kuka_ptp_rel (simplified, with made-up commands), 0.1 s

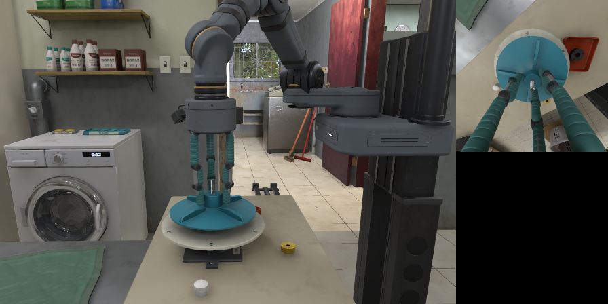R joints 4 -57 42 90 -15 57 -150, 467 317 116, 0 0 -100, 13 -99 0, 46. Torso joints 812. Camera 435 942 350, 0 -98 -22, -100 0 -1

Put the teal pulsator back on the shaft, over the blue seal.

PTP_REL {A1 -0.14, A2 0.23, A3 -0.26, A4 -0.18, A5 -0.16, A6 0.56, A7 -0.26}
GRIP(56.3)
